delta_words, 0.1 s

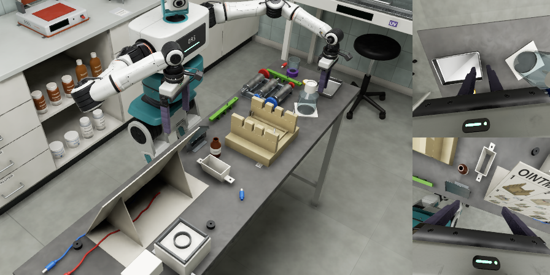R -103 897 1110, 0 100 0, -42 0 -91, 128. L 543 1074 1558, 0 100 0, -58 0 -82, 32. Base. Camera 1122, 0 66 75, 100 0 0

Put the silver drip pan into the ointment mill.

R right 0 L down 20 tipaway 0 B500500500
